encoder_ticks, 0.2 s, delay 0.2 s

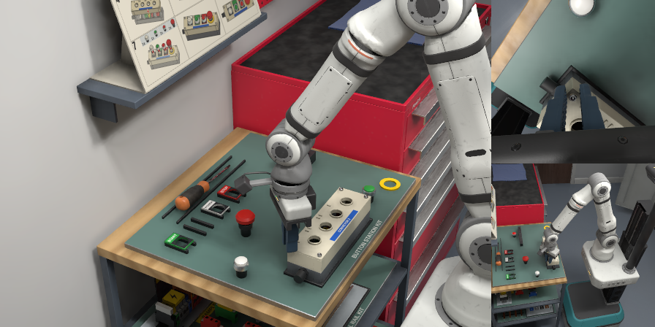R joints -4 15 134 -1 31 140, 424 25 888, 1 -1 -100, 71 -70 1, 14. Torso joints 462. Base. Camera -116 1024 1799, 45 -71 -54, -85 -52 -3
2000,2217,3572,2036,2397,3636,14,462,0,0,2048

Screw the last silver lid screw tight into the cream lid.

1998,2211,3581,2041,2395,2995,14,462,0,0,2048
